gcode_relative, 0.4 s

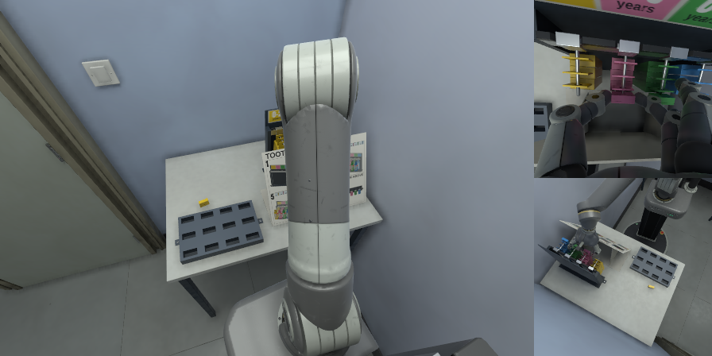R 622 -294 226, 25 -13 -96, -9 -99 11, 36, tips 0 -31 176, 30 94 177, 0 28 178, -30 99 175. Base. Head -23 49. Camera 12 126 819, 60 -26 -75, -39 -92 0

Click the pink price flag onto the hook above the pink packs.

G91 G1 X-3.2 Y0.3 Z-0.1 A0.0 B0.0 C0.0 S21.2
M100 (middle) 0.0 2.1 0.5
